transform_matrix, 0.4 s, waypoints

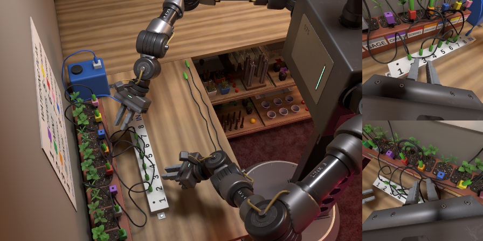R 708 -49 175, 54 43 -72, 68 -73 8, 19. L 579 114 94, 73 -36 -58, -50 -86 -9, 19. Camera 631 745 1196, -10 -60 -79, -99 17 -1
right matrix: 0.493 0.683 0.540 0.708 0.538 -0.727 0.428 -0.049 0.684 0.079 -0.725 0.175; gripper: 0.019
left matrix: 0.466 -0.504 0.727 0.579 -0.360 -0.859 -0.364 0.114 0.808 -0.092 -0.582 0.094; gripper: 0.019

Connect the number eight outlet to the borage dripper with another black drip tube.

right matrix: 0.452 0.820 0.351 0.622 0.810 -0.542 0.224 -0.131 0.374 0.183 -0.909 0.179
left matrix: 0.548 -0.671 0.499 0.511 -0.674 -0.707 -0.211 0.146 0.495 -0.221 -0.840 0.130
